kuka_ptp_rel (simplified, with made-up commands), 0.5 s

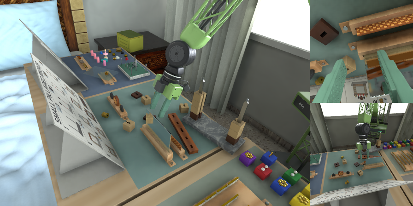R joints -2 40 107 38 17 -63, 903 72 89, 32 19 -93, -50 87 0, 49. Torso joints 573. Base. Camera 957 686 585, -6 -80 -59, -100 4 4

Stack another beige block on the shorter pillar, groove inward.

PTP_REL {A1 4.22, A2 4.89, A3 -7.02, A4 14.52, A5 10.17, A6 -32.56}
